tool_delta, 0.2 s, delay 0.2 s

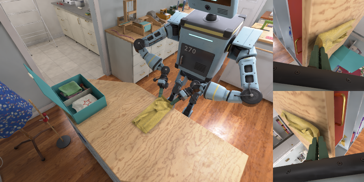R 192 781 740, -22 60 -77, 45 76 47, 4. L 273 782 662, -75 60 -26, -46 -77 -45, 3. Base. Camera 818, 0 70 71, 100 0 0

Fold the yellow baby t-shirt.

R491495478486500506500 L491505479514500494501 B500500500
